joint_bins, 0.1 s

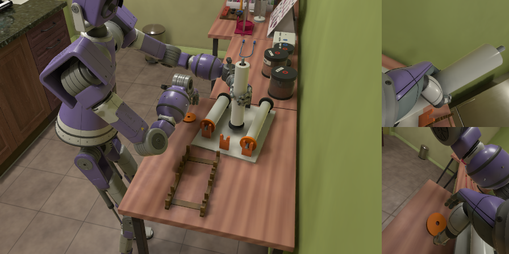R joints 46 6 -65 104 38 -75 -1, 313 164 61, 0 -1 -100, 25 97 -1, 82, tips 15 -2 124, 21 95 125, 4 96 125, -13 96 122. L joints 52 31 -43 64 141 -59 -4, 516 56 202, -39 -92 3, -92 39 3, 15, tips 16 -32 122, 22 -64 124, 4 -58 124, -12 -63 119. Torso joints 526. Base. Camera 409 -1053 954, -5 77 -64, 100 6 -1

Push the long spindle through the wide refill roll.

128 128 128 128 128 128 128 218 128 128 128 128 128 128 128 128 128 128 128 128 128 128 128 128 128 128 128 1 128 128 128 128 128 128 128 128 128 128 128 128 128 128 128 128
